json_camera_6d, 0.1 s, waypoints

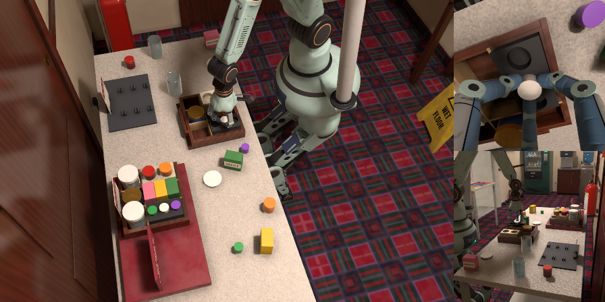R -9 -113 1496, 1 56 83, -56 69 -46, 22, tips 0 -19 146, 17 9 146, -16 10 146. Base. Camera 1260, 0 -55 -83
{"arm": {"position": [-0.009, -0.113, 1.496], "rotation": [0.829, 0.459, -0.319, -0.559, 0.692, -0.458], "gripper": 0.022, "thumb": [0.000, -0.019, 0.146], "index": [0.017, 0.009, 0.146], "middle": [-0.016, 0.010, 0.146]}, "base": [0.000, 0.000, 0.000]}

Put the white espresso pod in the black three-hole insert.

{"arm": {"position": [-0.008, -0.112, 1.497], "rotation": [0.829, 0.457, -0.321, -0.558, 0.691, -0.458], "gripper": 0.026, "thumb": [0.000, -0.022, 0.146], "index": [0.020, 0.011, 0.146], "middle": [-0.019, 0.011, 0.146]}, "base": [-0.001, 0.000, 0.000]}
